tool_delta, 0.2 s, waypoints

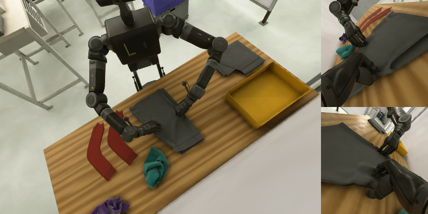R -176 965 281, 14 99 8, 85 -16 50, 47, tips 15 4 124, 21 65 125, 4 67 125, -13 62 122, -28 67 109. L 0 969 387, -5 100 -3, 86 6 51, 0, tips 14 -34 124, 24 -47 125, 4 -47 125, -13 -47 122, -28 -49 109. Base. Camera 1786, -12 91 40, 99 14 0

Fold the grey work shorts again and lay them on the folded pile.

R502505510493501499483t500505500i500496500m500496500r500494500l500494500 L500501504500501500500t503477492i496510495m501505498r500500500l500500500
